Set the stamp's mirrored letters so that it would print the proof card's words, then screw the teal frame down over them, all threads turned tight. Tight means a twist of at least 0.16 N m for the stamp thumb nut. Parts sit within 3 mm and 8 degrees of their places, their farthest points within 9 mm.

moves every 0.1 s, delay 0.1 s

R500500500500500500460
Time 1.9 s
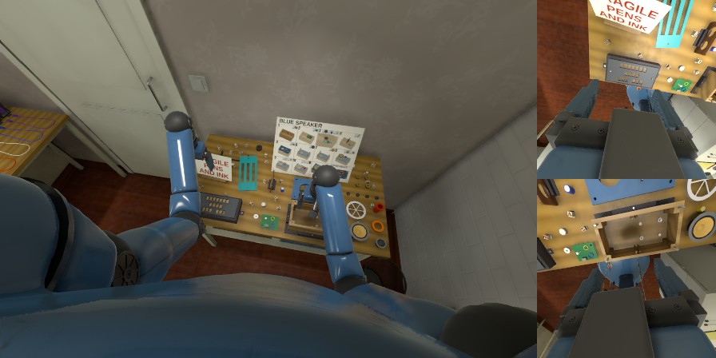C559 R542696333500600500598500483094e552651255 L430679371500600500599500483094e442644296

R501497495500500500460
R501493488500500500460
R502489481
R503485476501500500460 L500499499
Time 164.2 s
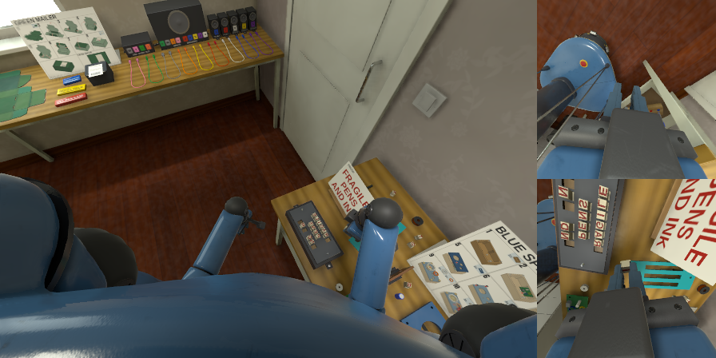C559 R562680307500599513574492566013e553653226 L472726322500600500551500586020e445653247

R442502506502522501500
R447504504502516501500
R456506502502511501500
R467507501501508501500
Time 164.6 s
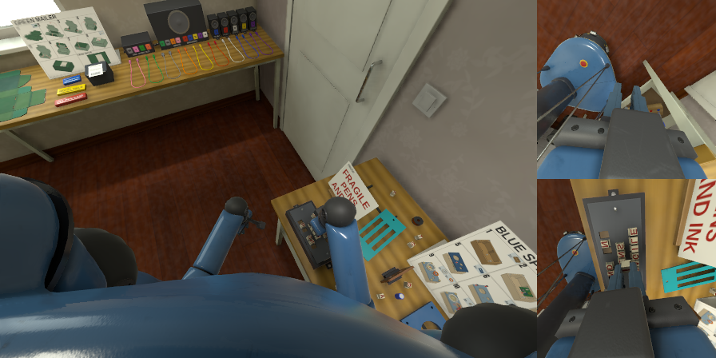C559 R540681309503599516589490544013e557653228 L472726322500600500551500586020e446653248

R480509501501505501500
R490509501
R496507500500501501500
R499503500
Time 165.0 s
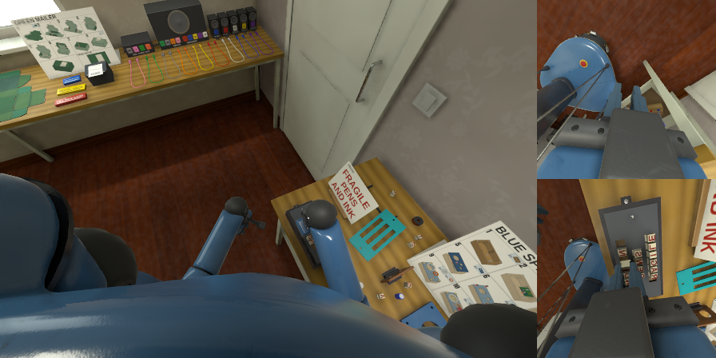C559 R534685309503599516591490540013e558653229 L472726322500600500551500586020e445653248

hold
hold
R500500500
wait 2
R500509500
R500516500499499499500
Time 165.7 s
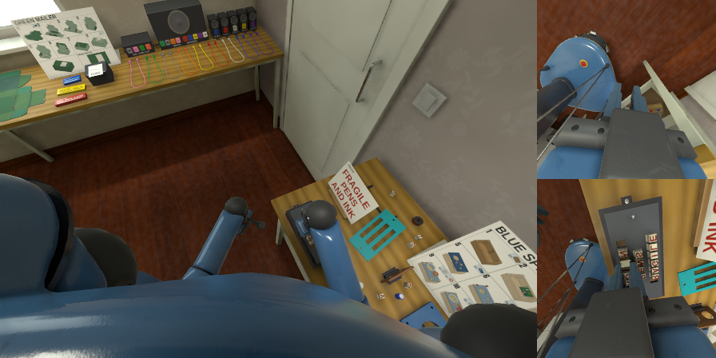C559 R534685309503599516591491540013e558653229 L472726322500600500551500586020e445653248

R499514500
R499509500500500500500
R500505499
R500503499
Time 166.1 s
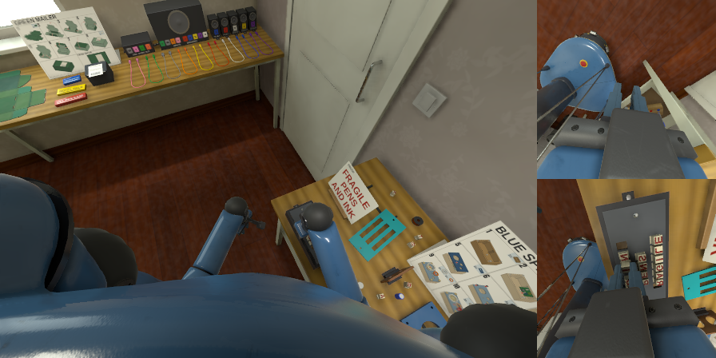C559 R534691309504599515591490540013e558653228 L472726322500600500551500586020e445653247

R499502498
R499501498
R500501499495500501500
R500503500490500502500
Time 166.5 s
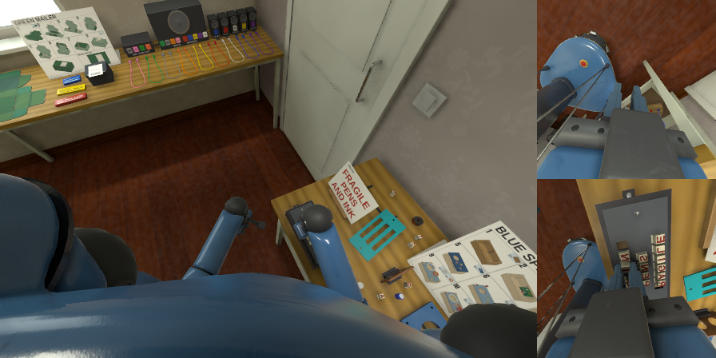C559 R533692309504599515591491540013e558653228 L472726322500600500551500586020e445653248

R500504501489500502500
R500503501490500502500
R500501501
hold
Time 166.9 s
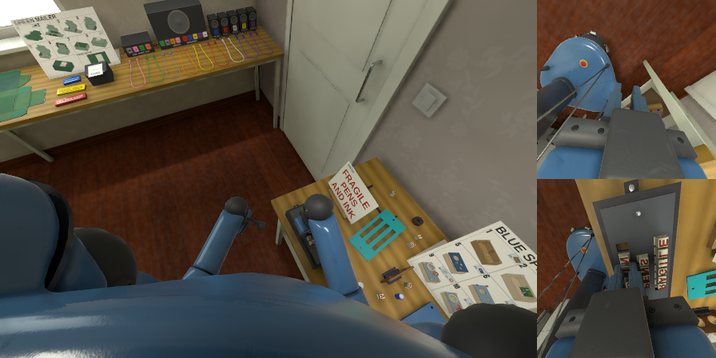C559 R534693309501600501591499541013e555653234 L472726322500600500551500586020e445653247

R500501500500500500500
hold
R500501500500500500507
hold
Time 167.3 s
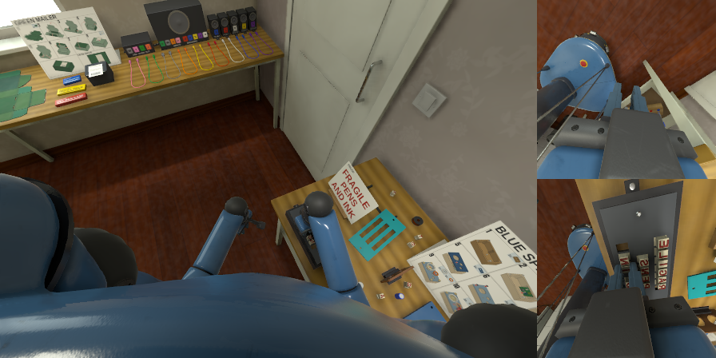C559 R534693310500600499591500541013e555653235 L472726322500600500551500586020e445653248

hold
hold
R501498500
R502491499
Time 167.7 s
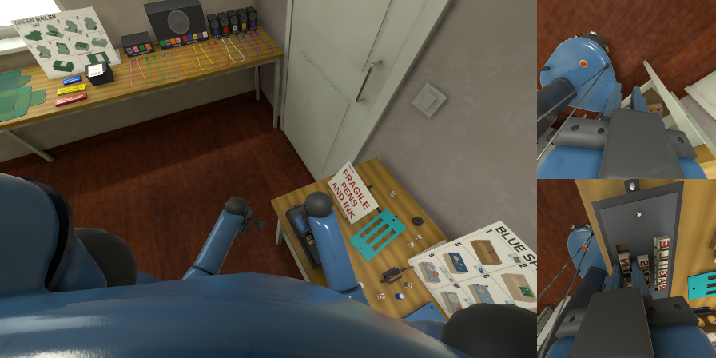C559 R534693309500600499591500541020e555653235 L472726322500600500551500586020e445653247

R506483498502498500500
R525482494504494500500
R545486488504490500506
R556488486504488499500
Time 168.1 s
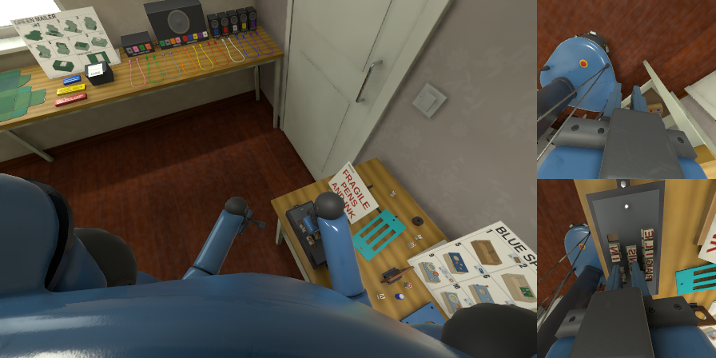C559 R545686307500600504587498549020e556653229 L473726321500600500551500586020e446653247

R561489488504487497500
R563491494504487496500
R564493501503488495500
R564496509501490495500
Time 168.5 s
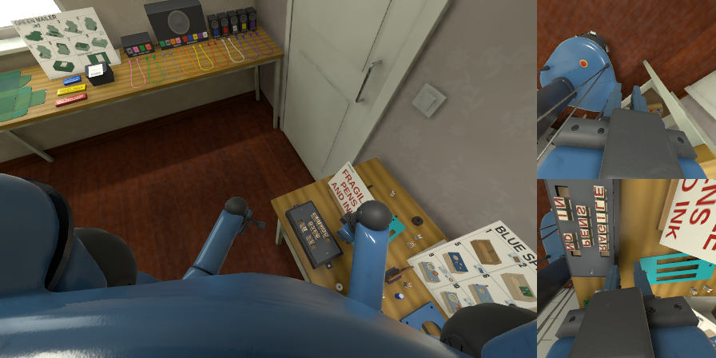C559 R568683304502600509578493563026e553652225 L472726322500600500551500586020e445653248

R563499516499493496500
R561502523497497498500
R558504528496499500500
R554505533495497501500
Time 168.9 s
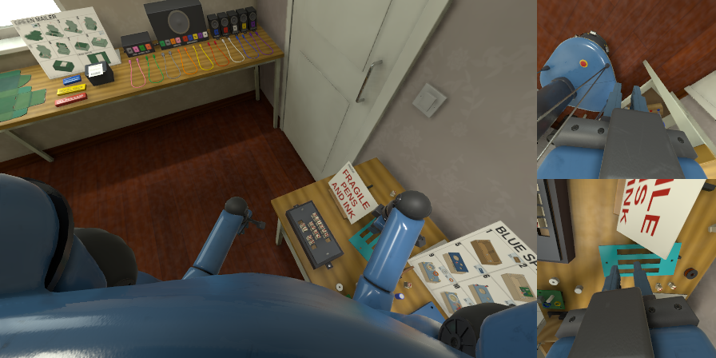C559 R598683313503600507572493569026e559653244 L472726322500600500551500586020e445653248

R550505538494495502500
R545506543495493502500
R541508548498491501500
R535510551500490500500
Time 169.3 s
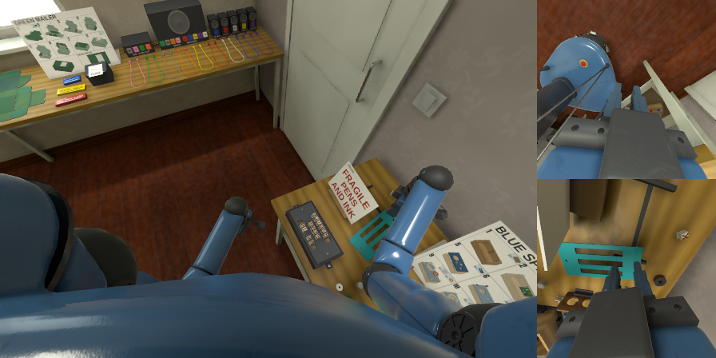C559 R616686328500600500565500576026e571648262 L472726322500600500551500586020e445653247

R531512552500489499500 L500500500
R525512548500490499500
R519512539501492499500
R511512525501495499500
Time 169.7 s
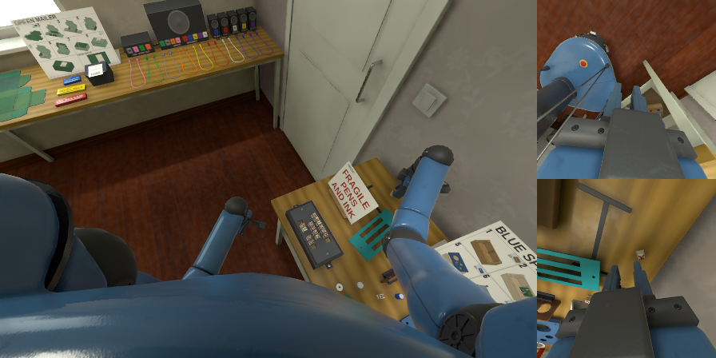C559 R630692351500600499552501585026e586633285 L472726322500600500551500586020e445653247

R504512512501497500500
R501508505
hold
hold
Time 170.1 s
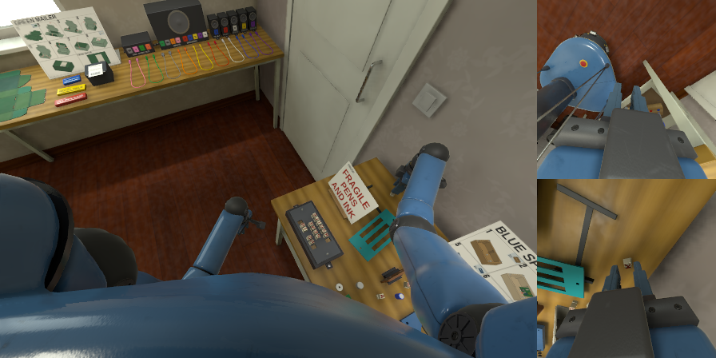C559 R631696354500600500550500587026e588630288 L472726322500600500551500586020e445653248

hold
hold
R500509501
R500518501
R500518501
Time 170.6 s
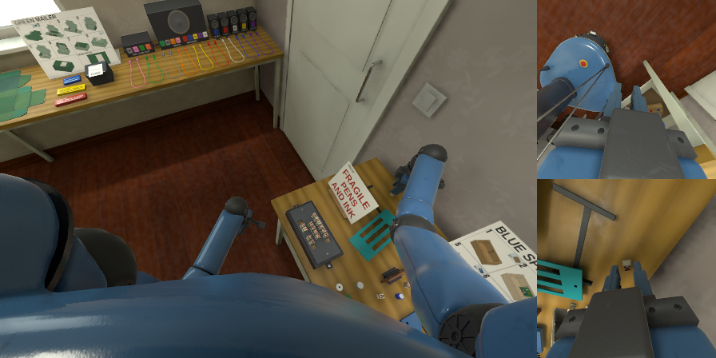C559 R631700355500600500550500587026e588630289 L472726322500600500551500586020e445653248

R500514500500500499497
R500508500
R500503500
hold
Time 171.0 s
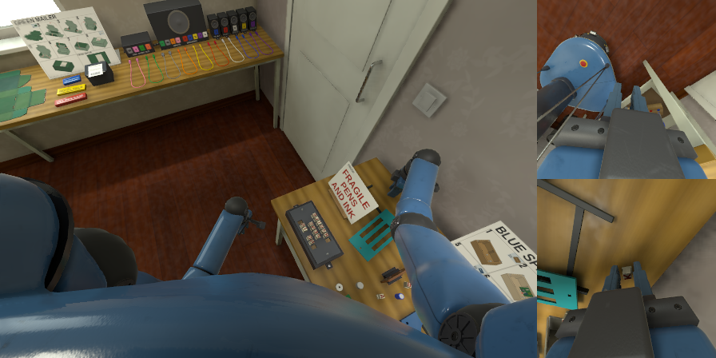C559 R631704355501600500550500587026e588629289 L472726322500600500551500586020e445653248

hold
R500500500500500500497
hold
R500500500500500500497
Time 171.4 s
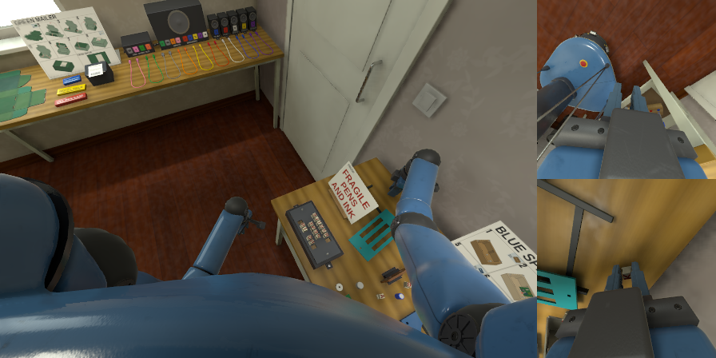C559 R631704355501600500550500587020e588629289 L472726322500600500551500586020e445653248

hold
R500499500501500500497
hold
R500500499500500500497
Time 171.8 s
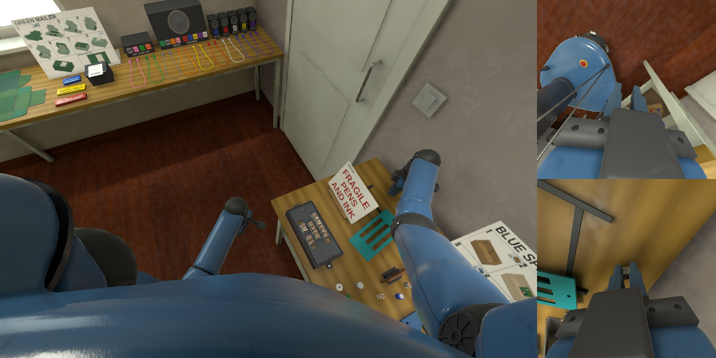C559 R631704355501600500550499587014e588629289 L472726322500600500551500586020e445653248

hold
R500498500
R500489500
R497479502
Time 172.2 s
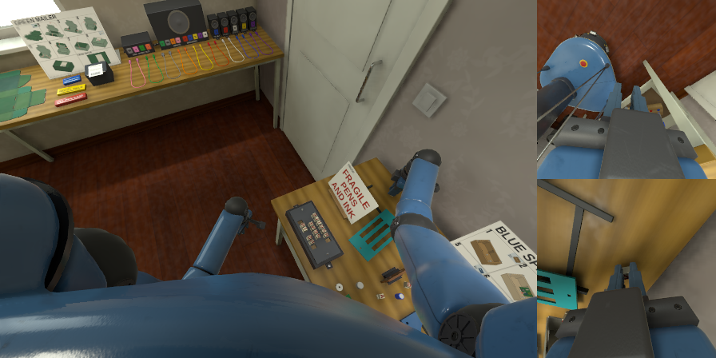C559 R631702355501600500550499587013e588630288 L472726322500600500551500586020e445653247

R484475511
R470475521500501500500
R462478527500501499500
R458483530500501499500
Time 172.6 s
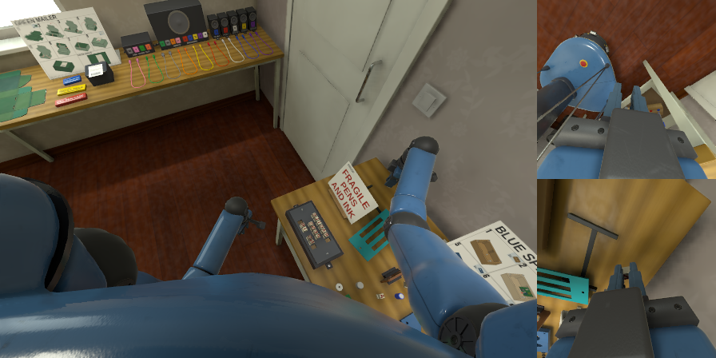C559 R622692361501600501551499586013e584630290 L472726322500600500551500586020e445653248

R457485530500501499500
R457485528499501499500
R456486526500502499500
R454486525500502498500
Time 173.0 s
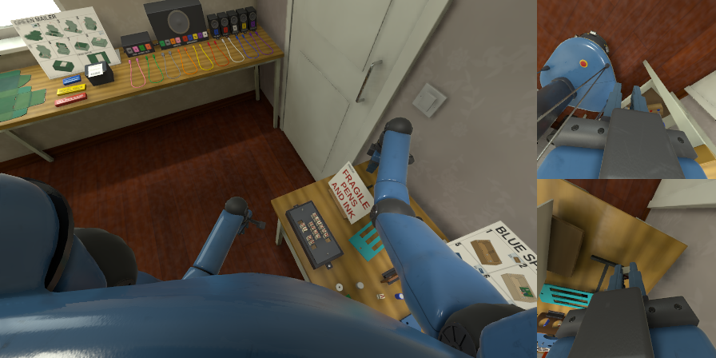C559 R601685376504600500553498585013e574626299 L472726322500600500551500586020e445653248

R452486521500502498500
R451485517500503499500
R450488509500504499500
R449490502500504498500
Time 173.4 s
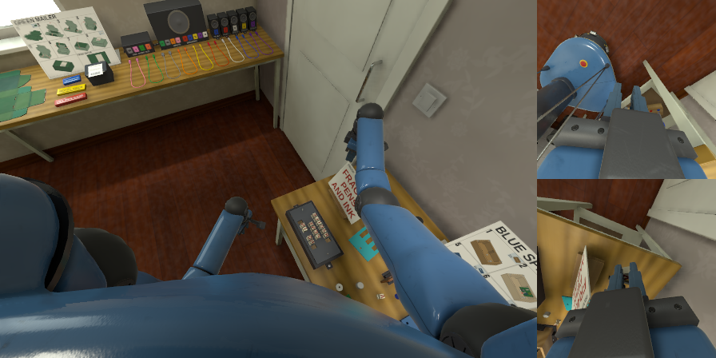C559 R582679383506600500556497583013e567623304 L472726322500600500551500586020e446653247

R448493493500505498500
R449496485500505498500
R451500479500505498500
R453502475500506498500
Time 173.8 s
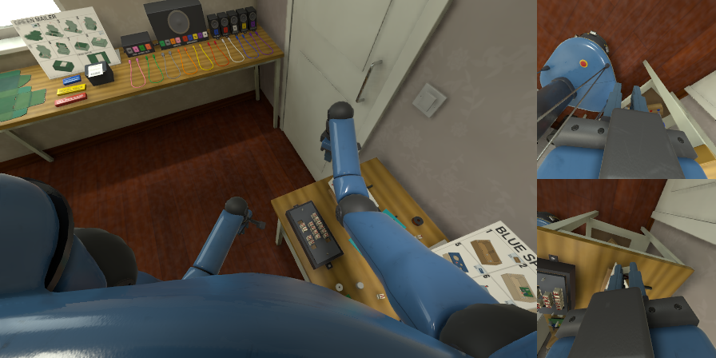C559 R556677377510599499562494578013e553629299 L472726322500600500551500586020e446653248

R454503472500506498500
R455504470499505499500
R455505471499505499500
R454505473499505499500
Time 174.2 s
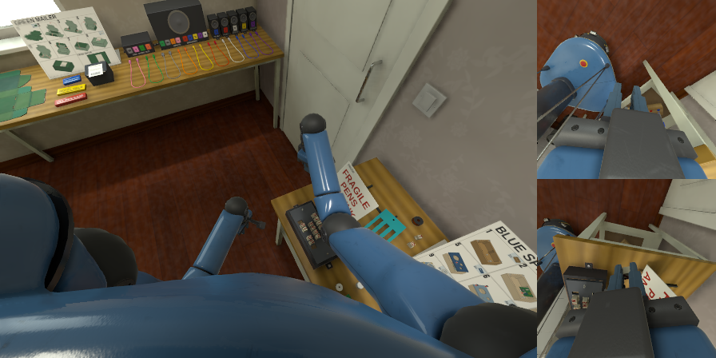C559 R535679365513599498569492572013e544636289 L472726322500600500551500586020e445653248

R452504476499504499500
R450502480499504499500
R449500486499504499500
R448498492499503499500
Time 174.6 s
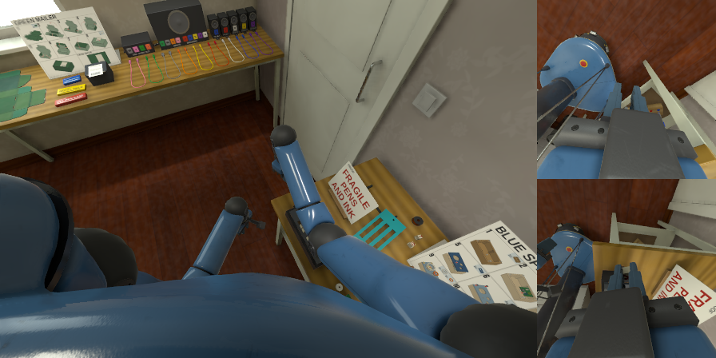C559 R516680356515599496573492568013e537638285 L472726322500600500551500586020e445653248

R451496498500502499500
R457494503500502500500
R468494504500502500500
R480496502
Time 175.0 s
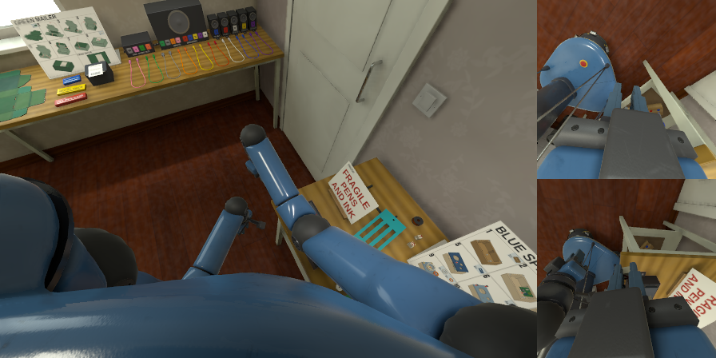C559 R495678356516599495575490565013e525630290 L473726322500600500551500586020e446653248

R491498501
hold
R500499500
hold
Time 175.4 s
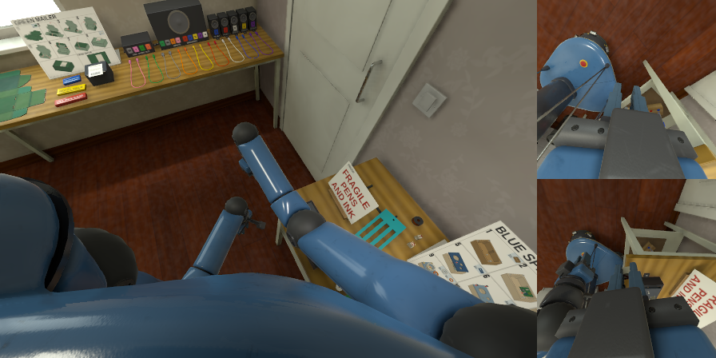C559 R492677356516599495575491565013e523629291 L472726322500600500551500586020e445653248

R500500500 B499500499
B492497490
B480493474
B466489456
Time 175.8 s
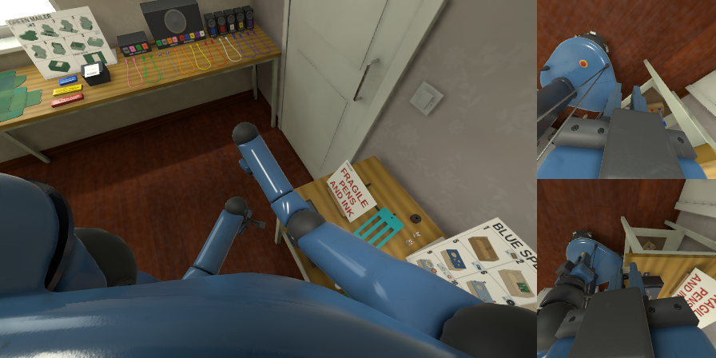C559 R492678355516598495575491565013e524629288 L473726320500600500551500586020e447653245

B457487445
B453486440
B454487442
B462489450
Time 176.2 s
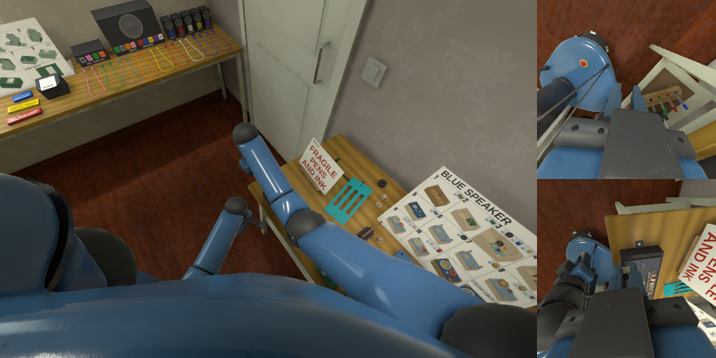C559 R491677357516599496575491565013e520629295 L472726322500600501551500586020e443653250

B474493465
B488497482
hold
hold
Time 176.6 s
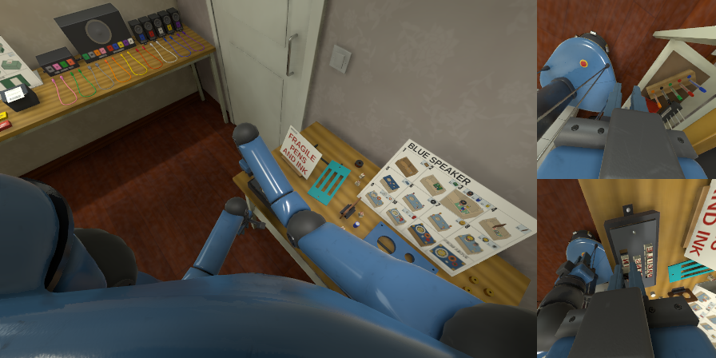C559 R492677357516599496575491565013e523629292 L472726323500600501551499586020e445653249

hold
hold
hold
hold
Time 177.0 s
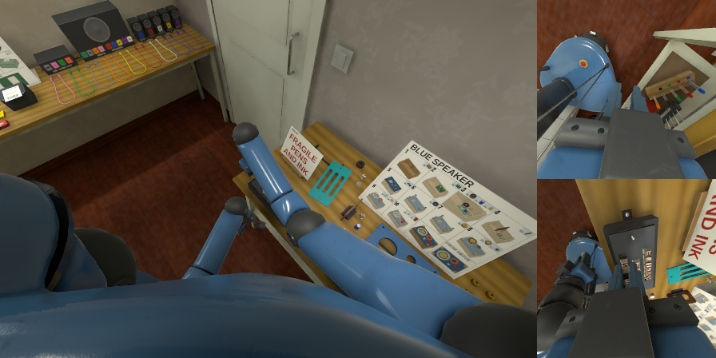C559 R492677356516599495575491565013e523629290 L472726321500600500551500586020e445653247

hold
hold
hold
R500508499
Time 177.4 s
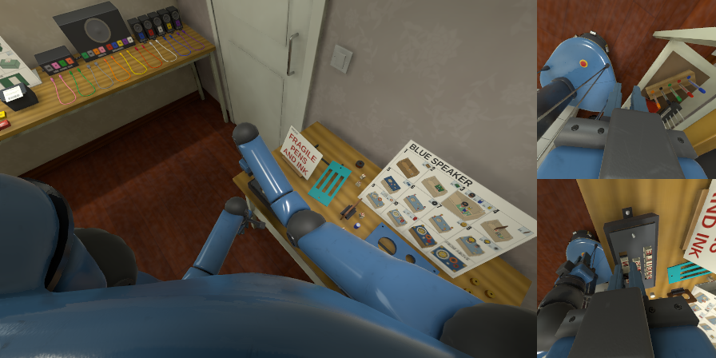C559 R492677356516599495575491565013e523629290 L472726322500600500551500586020e446653247

R500516498
R500517498
R499513499
R499508500
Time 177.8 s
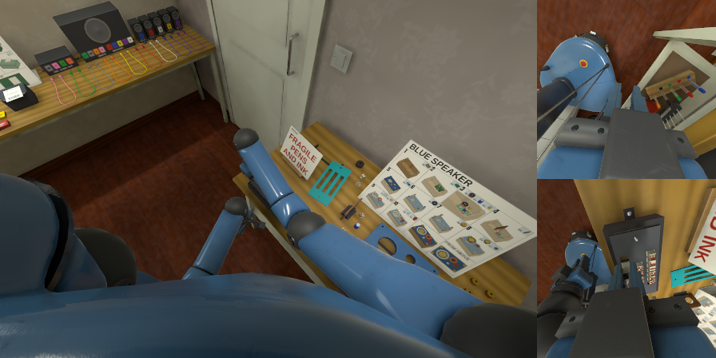C559 R492684356516599495575491565013e523629290 L472726322500600500551500586020e445653248

R500504500
hold
hold
hold
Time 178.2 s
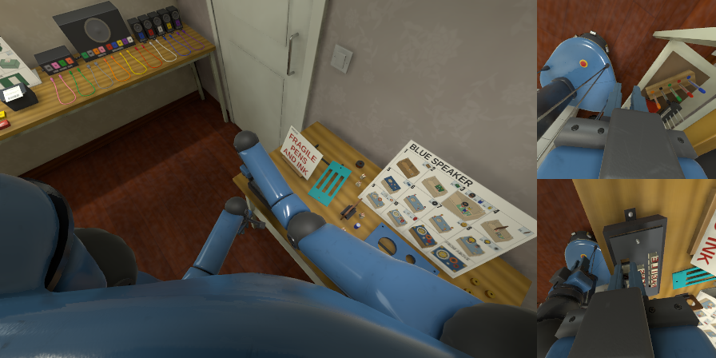C559 R492685356516599495575491565013e523630290 L472726322500600500551500586020e445653248

R500500500
hold
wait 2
R500507500
R500514500500500499500
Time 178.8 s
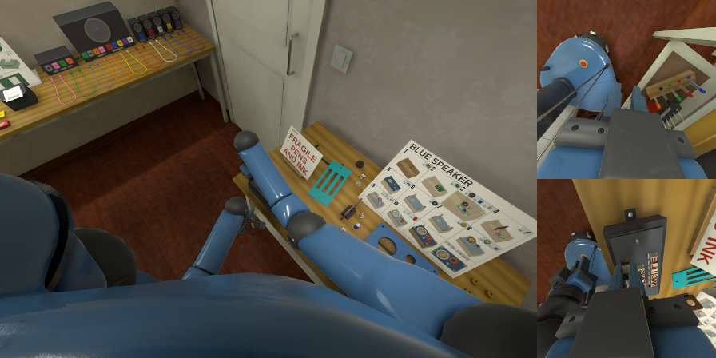C559 R492686356516599496575491565013e523629290 L472726322500600500551500586020e445653248

R500513500
R499509501
R499505500
R499503500
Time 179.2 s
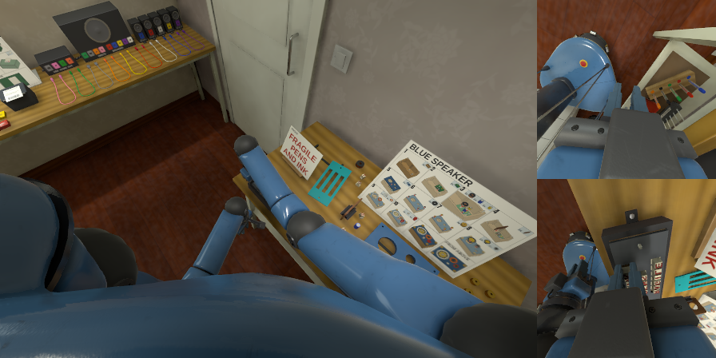C559 R492691356517598495575490565013e523629290 L472726322500600500551500586020e445653248

R499502500
R498501500501500501500
R499501500502500505500
R501502499502500509500
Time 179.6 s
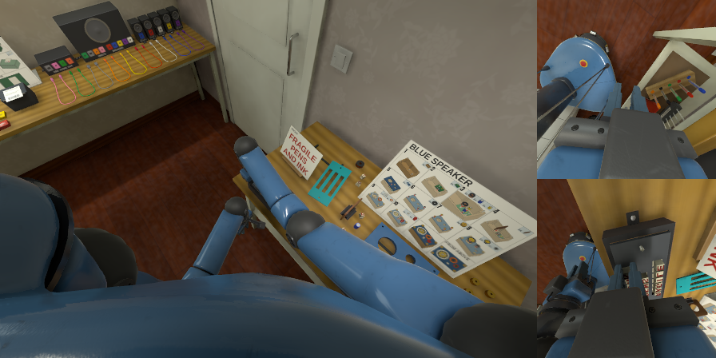C559 R491692356517599496575490565013e523629290 L472726322500600500551500586020e445653248

R502503499502500511500
R502504499502500510500
R501502500502500505500
hold
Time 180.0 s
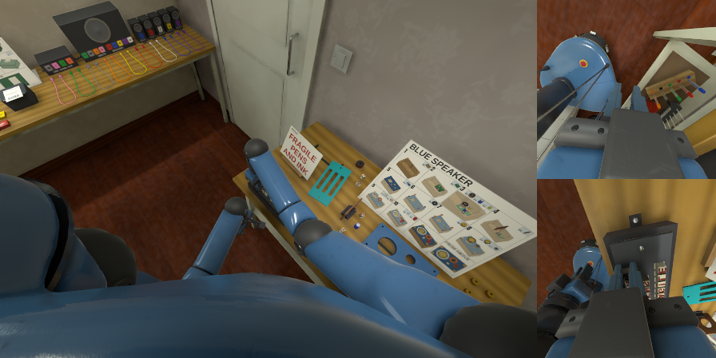C559 R492693356501600499576500565013e529635285 L472726322500600500551500586020e445653248

R500500500500500500500
hold
R500500500500500500507
hold
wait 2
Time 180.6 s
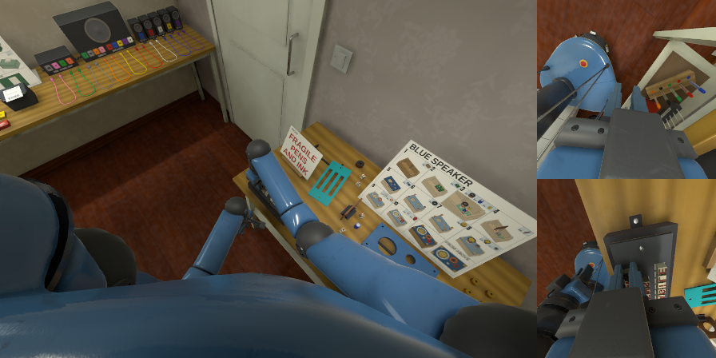C559 R492693356501600500576500565013e529635286 L472726322500600500551500586020e445653248

hold
hold
R501498499
R502489499500501500500
R506480498500504500500
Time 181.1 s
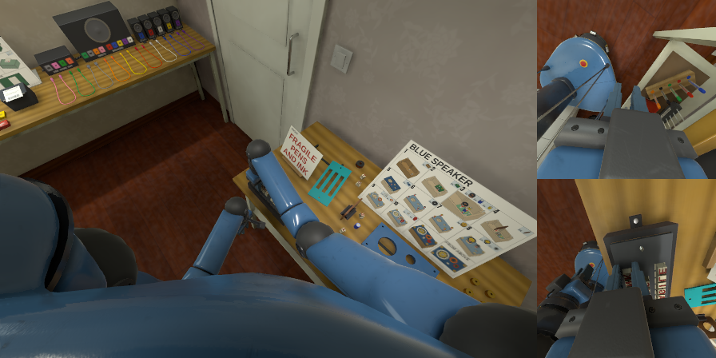C559 R492693356501600500576500565020e529635285 L472726322500600500551500586020e445653248

R523476490499512500500
R542477482499520499500
R554482478500525500500
R559488476502528501500
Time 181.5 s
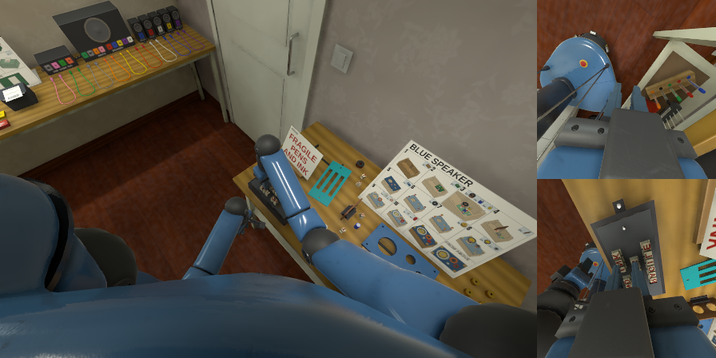C559 R502683352501600499586499551020e535640281 L473726322500600500551500586020e446653247

R560491475505530503500
R559493475507531504500
R558494474506534504500
R557495474504536504500
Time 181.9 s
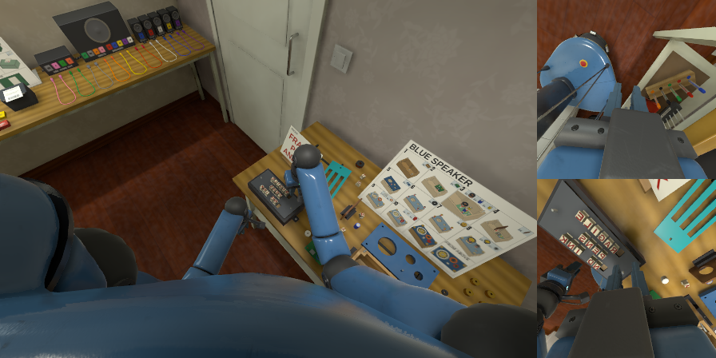C559 R528679341497600507600502508020e548649265 L472726322500600500551500586020e445653248

R555497474503536504500
R553498475503536504500
R550498476503536505500
R547498476502537505500
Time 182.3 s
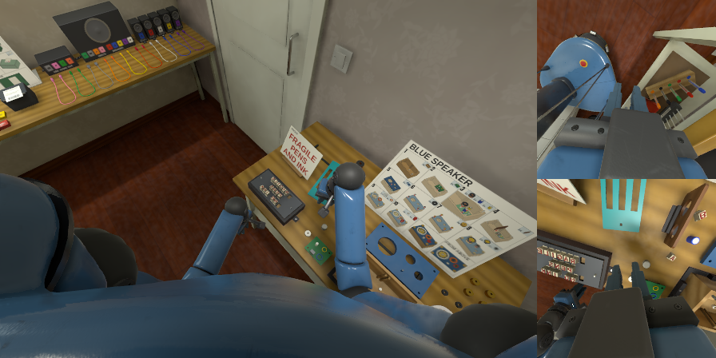C559 R552677330496599515589510455020e555653249 L472726322500600500551500586020e445653248

R545499476501537506500
R544499476501536506500
R543499476501536506500
R541500477500536506500
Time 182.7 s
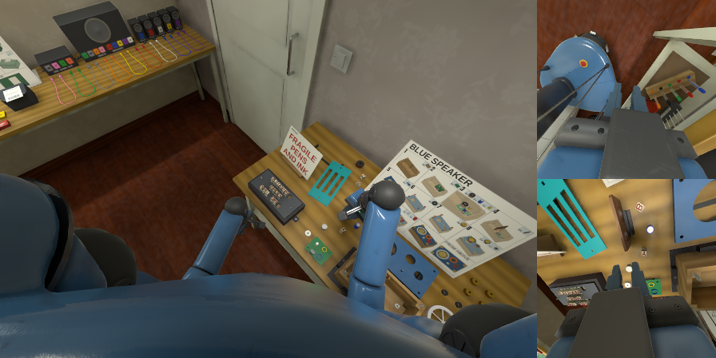C559 R572676319496598520551519416020e555653238 L472726322500600500551500586020e445653248

R541501477500536506500
R541500477501537506500
R540500476501537507500
R540501476500536507500
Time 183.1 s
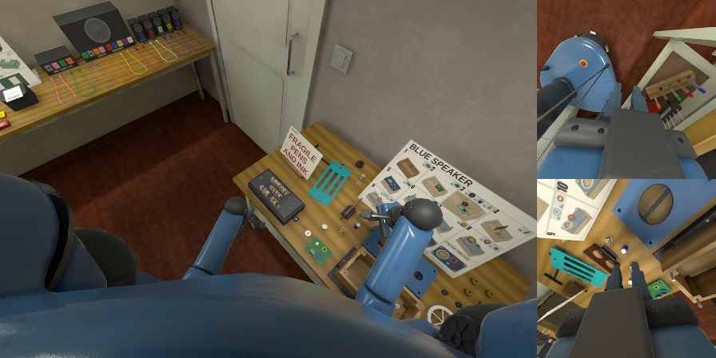C559 R592676307498597523489523403020e553653235 L472726322500600500551500586020e445653248

R540502475500536507500
R540501475501536507500
R541502474501536507500
R541502473500536508500
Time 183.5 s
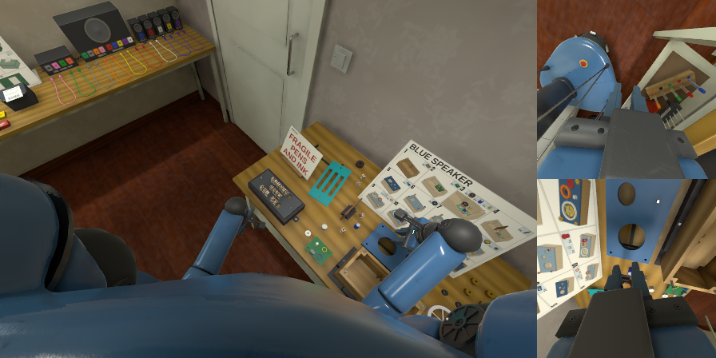C559 R608676298499597525443520420020e553653236 L472726322500600500551500586020e445653248

R542502472500536508500
R543503471500535508500
R545504469501535508500
R546505467501536508500
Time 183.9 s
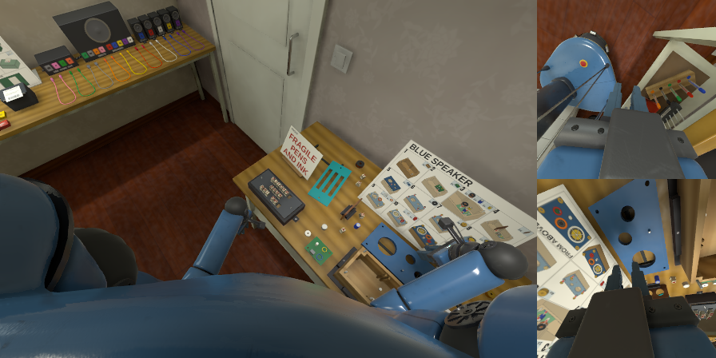C559 R626677285500597526408511462020e560653240 L472726322500600500551500586020e445653248

R549505464501536507500
R552506461501535504500
R553508460501533501500
R554510459501532500500
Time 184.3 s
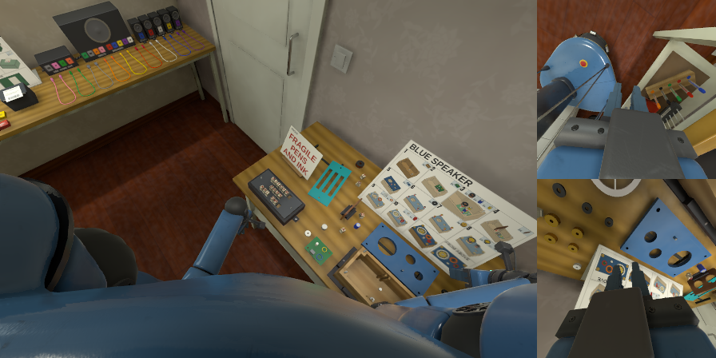C559 R650680267506596527402500521020e574651240 L472726322500600500551500586020e445653248

R553512458501530499500
R550515459501528498500
R543518465501524498500
R533520472501519498500
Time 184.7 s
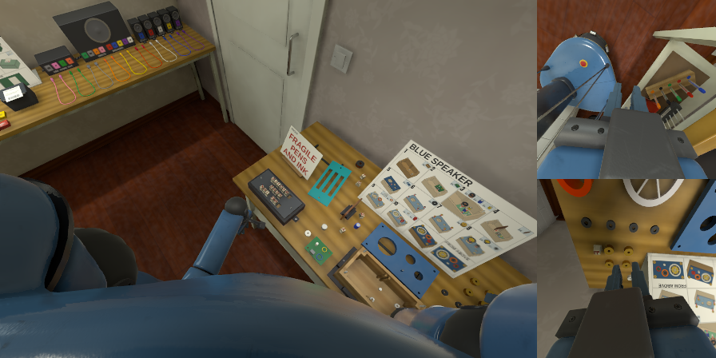C559 R670685252517595525418499557020e583649237 L472726322500600500551500586020e445653248

R520520483500512499500
R509518493499507499500
R503510499
R500504500
